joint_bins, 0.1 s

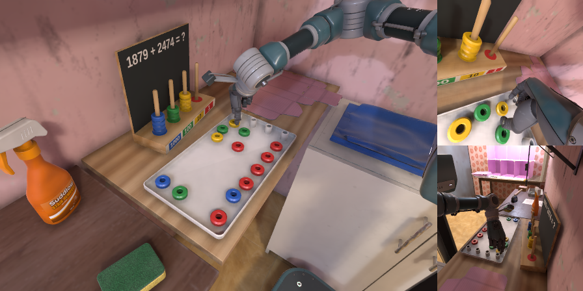R joints 86 30 -106 105 -129 95 -59, 535 -95 43, -3 -5 -100, 74 -67 1, 28, tips 14 17 124, 15 76 125, 7 44 74, -10 40 66, -22 39 59. Torso joints 686. Camera 170 425 457, 48 -59 -65, -74 -67 6

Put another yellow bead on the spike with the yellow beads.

126 127 127 126 126 126 128 75 128 128 128 128 128 128 128 128 128 128 128 128 128 128 128 128
